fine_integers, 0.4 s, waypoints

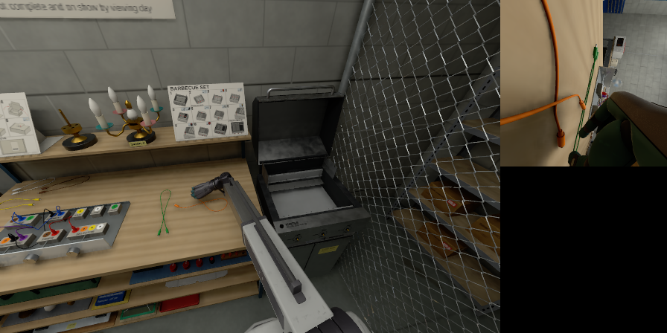R 839 296 38, 64 53 -56, -62 79 4, 7, tips 15 29 122, 15 66 123, 6 36 87, -8 31 78, -18 32 70. Base. Camera 39 152 825, 77 -18 -61, -23 -97 0
83923,29560,3847,-6981,20812,4201,711,1500,2898,12196,1526,6609,12270,643,3610,8685,-830,3132,7833,-1800,3212,7028,0,0,0

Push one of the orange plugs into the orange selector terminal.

83847,29340,1583,-6914,20834,4144,743,1423,2920,12190,1517,6672,12268,642,3629,8603,-836,3126,7817,-1746,3236,7057,-1,2,0
